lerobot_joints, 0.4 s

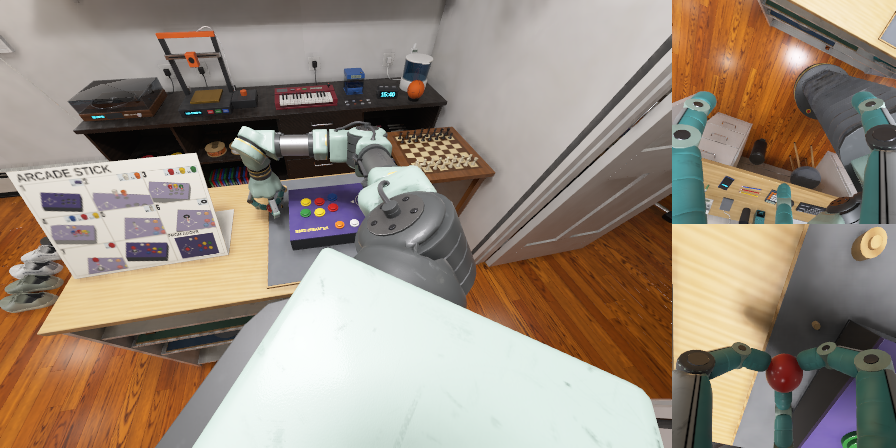R joints 54 61 -58 96 -143 110 -33, 473 -410 51, 1 0 -100, -89 -46 -1, 29, tips 0 -22 131, 20 11 132, -20 11 132. L joints 133 40 -94 98 -106 139 -80, 403 206 472, 0 0 -100, 0 -100 0, 142, tips 0 82 147, 71 -41 147, -71 -41 147. Torso joints 397. Base. Head -62 52. Camera 61 -68 605, 28 -55 -79, -89 -46 0
{"right_j1.pos": 53.7, "right_j2.pos": 60.6, "right_j3.pos": -58.4, "right_j4.pos": 95.6, "right_j5.pos": -143.0, "right_j6.pos": 109.8, "right_j7.pos": -32.6, "right_grip.pos": 20, "right_thumb_x.pos": 0.0, "right_thumb_y.pos": -22.4, "right_thumb_z.pos": 131.3, "right_index_x.pos": 20.0, "right_index_y.pos": 10.9, "right_index_z.pos": 131.7, "right_middle_x.pos": -19.8, "right_middle_y.pos": 10.6, "right_middle_z.pos": 131.6, "left_j1.pos": 133.2, "left_j2.pos": 39.8, "left_j3.pos": -93.7, "left_j4.pos": 97.9, "left_j5.pos": -105.8, "left_j6.pos": 138.7, "left_j7.pos": -79.6, "left_grip.pos": 100, "left_thumb_x.pos": 0.0, "left_thumb_y.pos": 82.0, "left_thumb_z.pos": 146.6, "left_index_x.pos": 71.1, "left_index_y.pos": -41.1, "left_index_z.pos": 146.5, "left_middle_x.pos": -71.1, "left_middle_y.pos": -41.1, "left_middle_z.pos": 146.5, "t1.pos": 397.5, "forward.pos": 0.0, "left.pos": 0.0, "turn_left.pos": 0.0, "pan.pos": -62.4, "tilt.pos": 51.8}

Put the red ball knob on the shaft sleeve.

{"right_j1.pos": 63.8, "right_j2.pos": 67.2, "right_j3.pos": -60.6, "right_j4.pos": 102.1, "right_j5.pos": -139.1, "right_j6.pos": 118.8, "right_j7.pos": -43.3, "right_grip.pos": 10, "right_thumb_x.pos": 0.0, "right_thumb_y.pos": -17.8, "right_thumb_z.pos": 129.1, "right_index_x.pos": 13.8, "right_index_y.pos": 7.0, "right_index_z.pos": 128.5, "right_middle_x.pos": -13.7, "right_middle_y.pos": 7.6, "right_middle_z.pos": 128.5, "left_j1.pos": 133.2, "left_j2.pos": 39.8, "left_j3.pos": -93.6, "left_j4.pos": 98.0, "left_j5.pos": -105.8, "left_j6.pos": 138.7, "left_j7.pos": -79.6, "left_grip.pos": 100, "left_thumb_x.pos": 0.0, "left_thumb_y.pos": 82.0, "left_thumb_z.pos": 146.6, "left_index_x.pos": 71.1, "left_index_y.pos": -41.1, "left_index_z.pos": 146.5, "left_middle_x.pos": -71.1, "left_middle_y.pos": -41.1, "left_middle_z.pos": 146.5, "t1.pos": 397.5, "forward.pos": 0.0, "left.pos": 0.0, "turn_left.pos": 0.0, "pan.pos": -62.3, "tilt.pos": 51.8}
